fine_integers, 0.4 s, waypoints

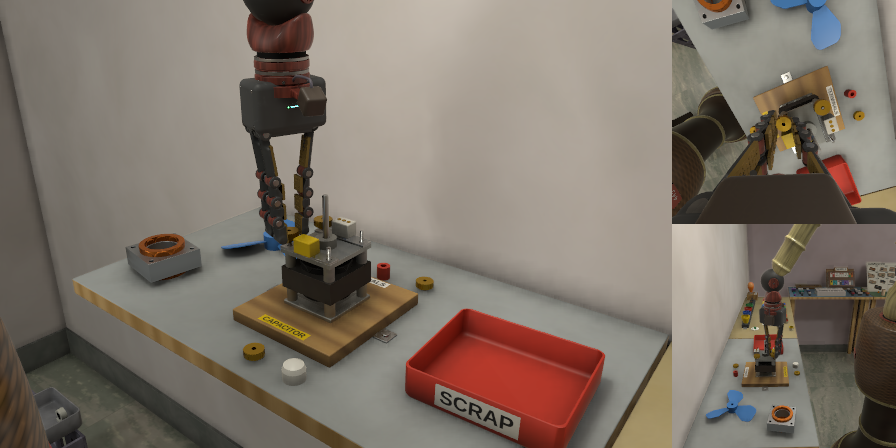R 537 188 137, 0 0 -100, 99 -11 0, 22. Camera 171 -415 422, 54 75 -38, 80 -59 -1
53700,18838,13684,-23405,-20926,14,2226

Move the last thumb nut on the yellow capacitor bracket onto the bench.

53704,18806,14820,-23397,-20916,33,1481
